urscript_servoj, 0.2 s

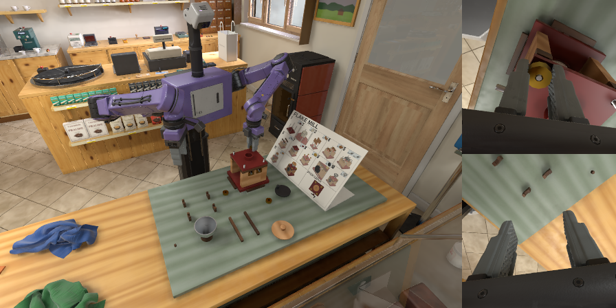R joints 135 64 65 95 63 131 -63, 480 -361 325, 0 0 -100, 71 -71 0, 54. L joints 120 24 63 109 -43 -83 8, 428 43 160, 0 0 -100, 100 0 0, 25. Torso joints 791. Base. Camera 1103 -638 816, -63 51 -59, 63 77 -1
servoj([2.3557, 1.1180, 1.1271, 1.6642, 1.0954, 2.2806, -1.0974]) # right
rq_move(110) # right
servoj([2.1027, 0.4219, 1.0971, 1.9019, -0.7511, -1.4442, 0.1367]) # left
rq_move(187) # left
set_torso([0.791])
set_base([0.000, 0.000, 0.0000])

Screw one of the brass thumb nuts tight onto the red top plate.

servoj([2.3546, 1.1158, 1.1271, 1.6624, 1.0958, 2.2805, -1.0974]) # right
servoj([1.9720, 0.4748, 1.2246, 1.8976, -0.8042, -1.5726, -0.4629]) # left
rq_move(255) # left
set_base([0.000, 0.000, 0.0002])
